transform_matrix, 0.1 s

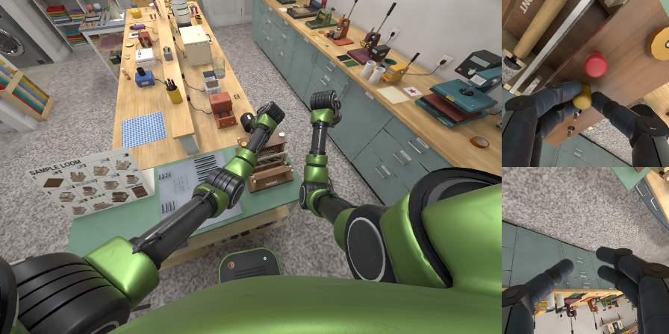R 653 -455 307, 55 -16 -82, 53 83 19, 25, tips 0 -22 145, 12 20 147, -12 20 146. L 660 -161 228, 9 -14 -99, 67 75 -4, 8, tips 0 13 144, 12 -12 145, -12 -12 147. Base. Camera 101 -13 899, 51 -9 -85, -17 -99 0
right matrix: -0.645 0.530 0.550 0.653 0.541 0.825 -0.160 -0.455 -0.539 0.194 -0.820 0.307; gripper: 0.025; thumb: 0.000 -0.022 0.145; index: 0.012 0.020 0.147; middle: -0.012 0.020 0.146
left matrix: -0.740 0.666 0.093 0.660 0.652 0.745 -0.139 -0.161 -0.162 -0.043 -0.986 0.228; gripper: 0.008; thumb: 0.000 0.013 0.144; index: 0.012 -0.012 0.145; middle: -0.012 -0.012 0.147
base: 0.000 0.000 0.000

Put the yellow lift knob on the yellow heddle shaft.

right matrix: -0.646 0.530 0.549 0.654 0.541 0.825 -0.160 -0.456 -0.538 0.194 -0.820 0.307; middle: -0.012 0.021 0.146
left matrix: -0.741 0.666 0.086 0.660 0.653 0.745 -0.135 -0.161 -0.154 -0.044 -0.987 0.215; gripper: 0.000; thumb: 0.000 -0.006 0.136; index: 0.012 0.002 0.140; middle: -0.012 0.005 0.140
